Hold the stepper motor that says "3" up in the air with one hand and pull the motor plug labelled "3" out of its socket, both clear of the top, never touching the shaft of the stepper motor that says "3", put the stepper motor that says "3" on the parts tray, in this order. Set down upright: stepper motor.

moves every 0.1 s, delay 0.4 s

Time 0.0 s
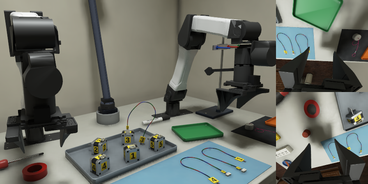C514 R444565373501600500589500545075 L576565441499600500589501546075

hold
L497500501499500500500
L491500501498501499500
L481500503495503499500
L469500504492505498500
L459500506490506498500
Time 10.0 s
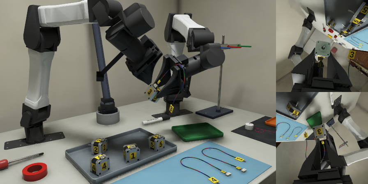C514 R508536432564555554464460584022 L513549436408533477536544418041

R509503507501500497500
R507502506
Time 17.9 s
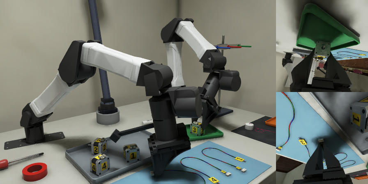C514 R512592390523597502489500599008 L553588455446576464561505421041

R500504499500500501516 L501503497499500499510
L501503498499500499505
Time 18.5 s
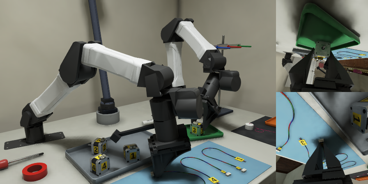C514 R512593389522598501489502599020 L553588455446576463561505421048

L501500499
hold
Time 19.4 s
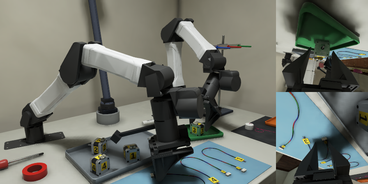C514 R512592388522598500489503599035 L553587455446576463561504421065

R496469501 L509467508
R496480501 L506478505
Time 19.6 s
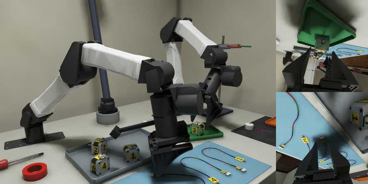C514 R512588389521598501489501599035 L555582456447576463561504421065

L503489503500501500500
hold
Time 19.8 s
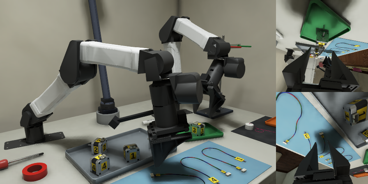C514 R511581389521598502489501599035 L557574457447576463561504421065

hold
R500501501
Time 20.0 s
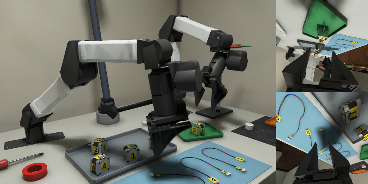C514 R510576389522598502489501599035 L558568459447576463561504421065

hold
hold
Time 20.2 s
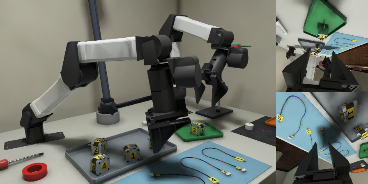C514 R510574389521598502489501599035 L559566459446576463561504421065

hold
R499501501
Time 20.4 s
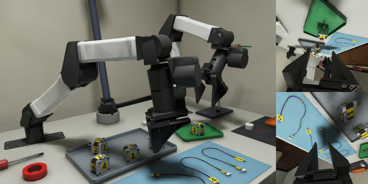C514 R510574389521598502489501599035 L559566459446576463561504421065

hold
hold
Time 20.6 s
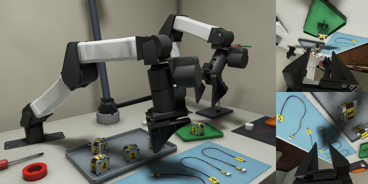C514 R510574389521598502489501599035 L559566459446576463561504421065

hold
hold
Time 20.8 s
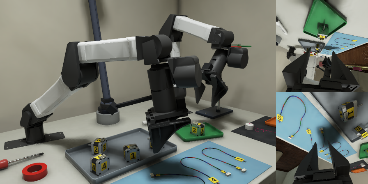C514 R510574389521598502489501599035 L559566459446576463561504421065

hold
hold
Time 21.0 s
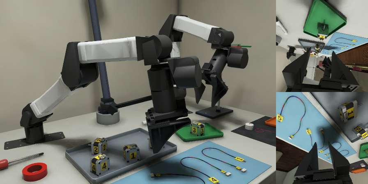C514 R510574389521598502489501599035 L559566459446576463561504421065

hold
hold
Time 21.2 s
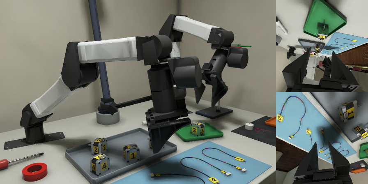C514 R510574389521598502489501599035 L559566459446576463561504421065

done
